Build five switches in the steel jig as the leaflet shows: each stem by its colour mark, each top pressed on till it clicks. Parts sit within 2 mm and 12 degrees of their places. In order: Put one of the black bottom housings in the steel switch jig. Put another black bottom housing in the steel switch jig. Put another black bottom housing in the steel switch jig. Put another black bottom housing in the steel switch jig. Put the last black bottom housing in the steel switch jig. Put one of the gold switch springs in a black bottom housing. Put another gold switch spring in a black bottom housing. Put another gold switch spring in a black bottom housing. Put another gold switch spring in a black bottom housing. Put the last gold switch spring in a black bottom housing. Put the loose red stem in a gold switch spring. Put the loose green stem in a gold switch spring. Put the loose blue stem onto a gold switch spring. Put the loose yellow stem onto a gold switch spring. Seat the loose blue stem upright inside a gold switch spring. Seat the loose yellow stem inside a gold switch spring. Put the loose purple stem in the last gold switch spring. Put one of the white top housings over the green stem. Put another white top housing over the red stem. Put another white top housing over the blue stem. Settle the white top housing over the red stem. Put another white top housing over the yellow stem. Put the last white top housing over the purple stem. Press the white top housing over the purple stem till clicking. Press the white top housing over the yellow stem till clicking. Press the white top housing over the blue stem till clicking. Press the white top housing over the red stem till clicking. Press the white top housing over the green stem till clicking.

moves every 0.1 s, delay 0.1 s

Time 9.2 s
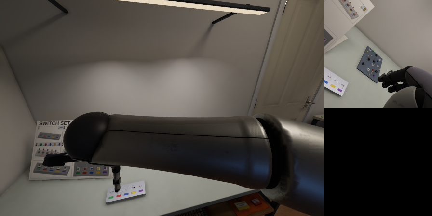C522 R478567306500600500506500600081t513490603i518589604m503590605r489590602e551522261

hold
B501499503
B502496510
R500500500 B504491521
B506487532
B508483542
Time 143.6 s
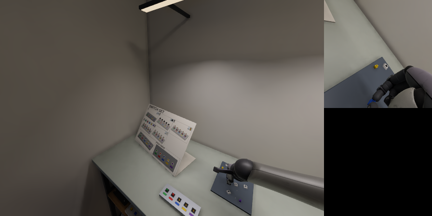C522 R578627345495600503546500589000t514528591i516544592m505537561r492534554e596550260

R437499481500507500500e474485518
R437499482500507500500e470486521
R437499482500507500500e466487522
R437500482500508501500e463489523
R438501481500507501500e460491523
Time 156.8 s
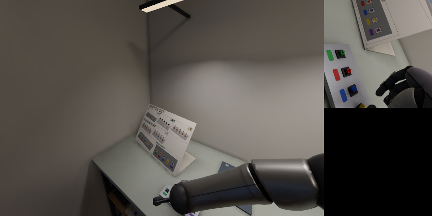C522 R527627325515599502524495597009t515524590i515554592m505537562r492534555e568537274

R487501504498479487500
R487501504498479488500
R488502504498480488500
R489502503498480488500
R491503502498481488500
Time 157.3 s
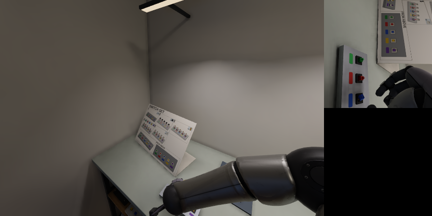C522 R522628327532594506493496600009t515524590i515554592m505537562r492534555e561536275

R493503502498485491500
R495503501499490494500
R497502501499495497500
R498502500
hold
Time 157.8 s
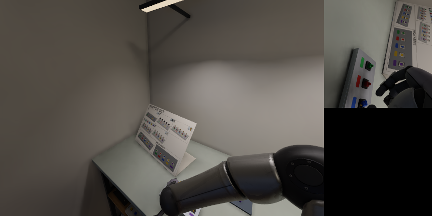C522 R520629328541591511475500597009t515524590i515554592m505537562r492534555e557535276

hold
hold
R501501500
R502504500t500504499i500496499
R503506500t500501500i500499500
R504507501t500506498i501495498m500500499r500500499
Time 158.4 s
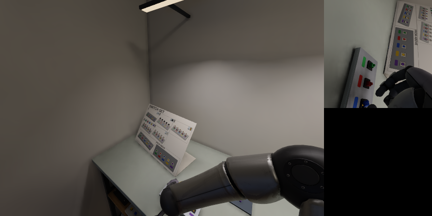C522 R521630328541591511475500597007t515525590i515553591m505536562r492534555e557536277

R503506501t500499500i500501500m500500501r500500501
R502505500t500499501
R501504500m500500501r500500501
hold
hold
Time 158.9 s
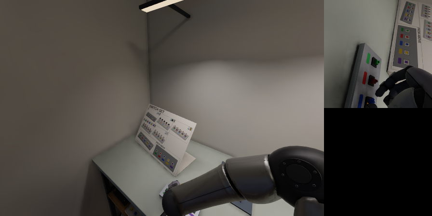C522 R522633328541591511475500597007t515526591i515553591m505536563r492534556e557537278

hold
Rt500505500i500496501
Rt500506500
Ri500495500
Ri501494500
Rt500502500i501494500
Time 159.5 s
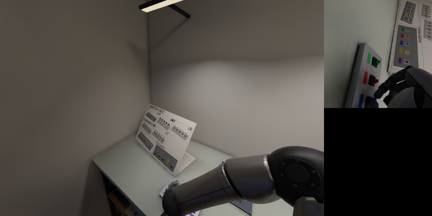C522 R522633328541591511475500597000t515531591i515549592m505536563r492534556e557538278

Rt500498499i500499499
Rm500500499r500500499
Rt500501499i500498499m500500498r500500498
hold
Rt500503500m500500501r500500501
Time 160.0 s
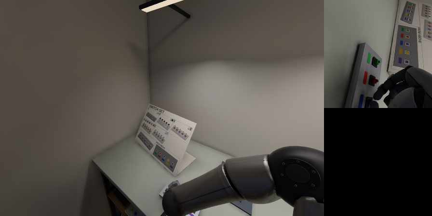C522 R522633328541591511475500597000t515530590i516546591m505536561r492534554e557538278

Rt500505500i500497500
hold
Rt500504501
Rt500500499i500498499r500500499
Rt500500499m500500499
Rt500501499m500500498r500500498
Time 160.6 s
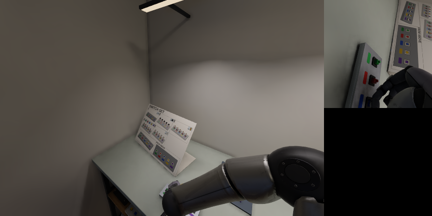C522 R522633328541591511475500597000t514534591i516544592m505536562r492534556e557538278

hold
Ri500498499
Rm500500499
Rr500500499
hold
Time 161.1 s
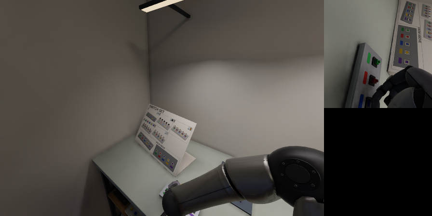C522 R522633328541591511475500597000t514534591i516543592m506536560r492534553e557538278

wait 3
R498496499t500500499i500499499
R497493499t500497500i499504500m500500501r500500501
R497492499t500492500i499509500m500500502r500500502
R498492499t500491500i498511500
R499491499i499508500r500500502
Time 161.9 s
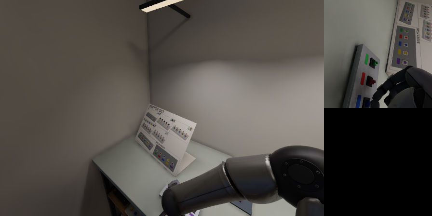C522 R521631328541591511475500597000t514531590i515547592m506536561r492534554e557537277

R499490499
R499492500500503500500
R500496499500508500500
R501498500500514500500
R502500499500518499500
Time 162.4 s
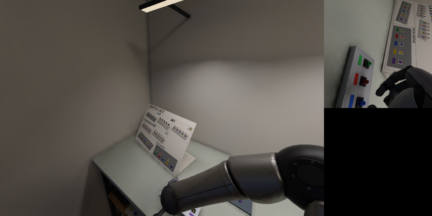C522 R521628328541591509478500598009t514524590i515555592m506536562r492534556e557535276

R503500498500520499500
R504500497500521499500
R505500497500522500500
R506500496500522500500e492505506
R507500496500522499500e493506506
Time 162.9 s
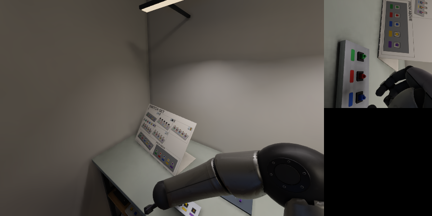C522 R523628327543590497507500600009t514524590i514555592m506536562r492534556e551536278

R507500496500522499500
R507501496500522499500
R506501497500521499500
R505502498500517500500
R503502498500513500500
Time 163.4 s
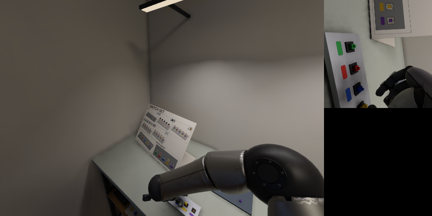C522 R526629325540590483540500592009t514524590i514555592m506536562r492534556e548538280

R502502499
hold
R500500499500501500500
hold
hold
hold
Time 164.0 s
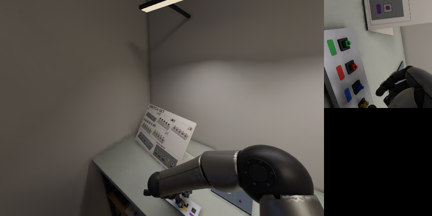C522 R527629324537590478550500586009t514524590i514555592m506536562r492534556e546539281

R500502499t500502499i500498499
R501504498t501506498i501494498m500500499r500500498
R502506498t501503499i501497499m499500500r500500499
R503507497t500499501i500501501m500500501r500500501
R503506498r500500501
R502505498e503504503
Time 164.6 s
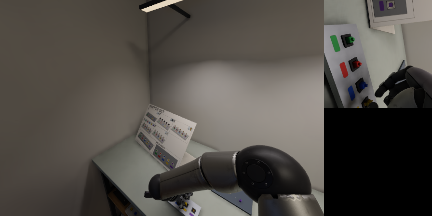C522 R528632324537590478550500586005t515527590i515552591m505536562r492534555e546540281

R501504498
hold
R500501499
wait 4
R501499500
hold
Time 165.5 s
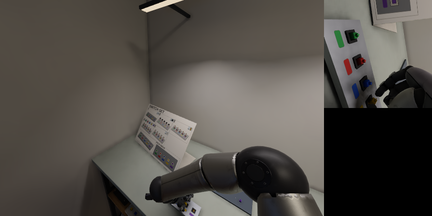C522 R529633323537590478550500586008t514525591i515554592m506536563r492534556e547541282

hold
hold
R499500499
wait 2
Rt500505500i500495500
R499500499
Ri500495500
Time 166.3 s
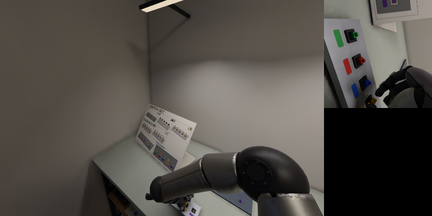C522 R529633323537590478550500586007t514526591i515553592m506536563r492534556e547541282

Rt500503500i501495500
R499499499i501495500
Rt500502500i501495500
Rt500503500i500496499
Rt500500499i500498498m500500499
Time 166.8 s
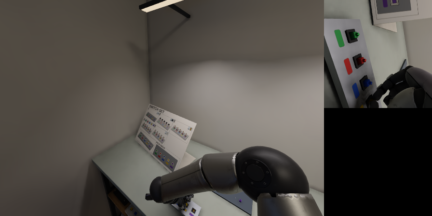C522 R529633323537590478550500586000t514531591i516546593m506536563r492534556e547541282

R499500499500500499500t500500499i500499499
Ri501500500m500500501
R499497500t500499500i500502500m500500501
R500492499t500497500i500503500
R505487500501500501500t500494501i499508500
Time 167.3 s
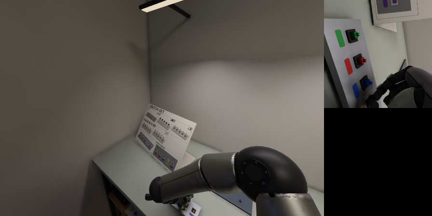C522 R529633323538590478550500586000t514530590i516546592m506536563r492534556e547541282

R514485500501501502500t499489501i498512500
R529486501503503505500t500492501
R544488502507505509500t500496499i499506499e545488481
R556492503509506512500t500499499e556491476
R563495502511507513500e561496471
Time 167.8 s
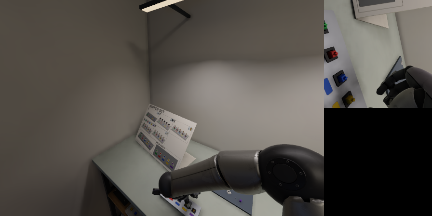C522 R537628324533592480553500585015t514520591i514558592m506536563r492534556e556536278

R565497502511508514500e561500467
R565498502511508514500e560505464
R565500502511508514500e558511461
R565501502511508514500e555516459
R561503502510507512500e549520461
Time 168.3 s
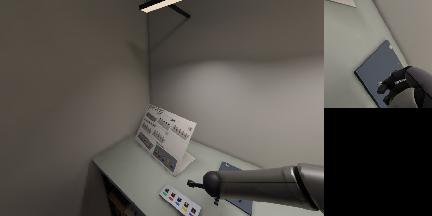C522 R565627327510599493562499578015t514520590i514559591m506536563r492534556e582537264

R555506502508506510500
R543509501506504507500
R528510501
R514508500
hold
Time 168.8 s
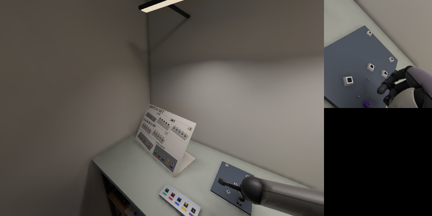C522 R586630328495600504568500573015t514520590i514559591m506536563r492534556e598545251

hold
hold
hold
R499504501t501505500i501495500
R499508501500499500500
R499510501i500495500
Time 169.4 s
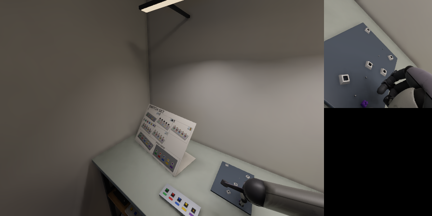C522 R588632328495600504569500573014t514521590i514558591m506536563r492534556e599546251

R499510500i500495500
R499507500t500501500i500495500
R499504500t500501500i501495500
Rt500502500i501495500
Rt500503500i501495500
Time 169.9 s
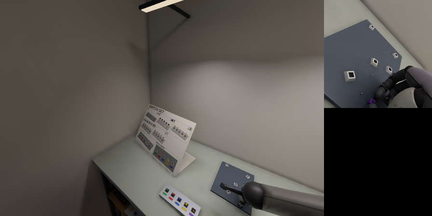C522 R588636328495600504568500573005t515526591i515550592m506536563r492534556e599547253

Rt500503500i500495500
Rt500504500i500495500
Rt500504500
Rt500500499i500499499m500500499
Rr500500499
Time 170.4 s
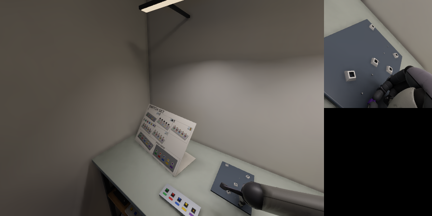C522 R588636328495600504568500573000t515529591i516544592m506536563r492534556e599548253

Rm500500498
hold
R499498499r500500499
R499494499
R499490499
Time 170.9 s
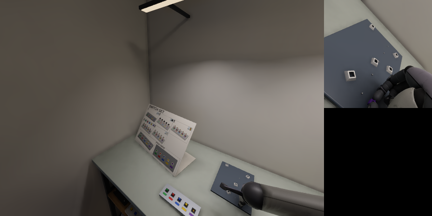C522 R588636328495600504568500573000t515528590i516544591m506536561r492534555e599548253

R495485499
R487482498500499500500
R474481496
R459484493500498500500
R447490491500497500500e484487512
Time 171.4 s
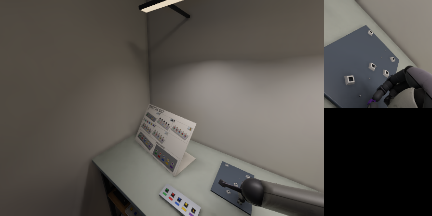C522 R584630328495600504567500574000t515528590i516544591m506536561r492534554e597544251

R440494489e480488518
R438498489499497500500e476489522
R437499489500497500500e471489525
R437501489500497500500t500501500e468490527
R438501489500497500500e466492527
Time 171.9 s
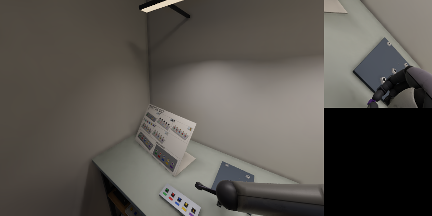C522 R560627323495600504564500576000t515528590i516544591m506536561r492534554e588538259

R445504490500497500500
R456506491500497500500
R470509494
R484510497
R493508499
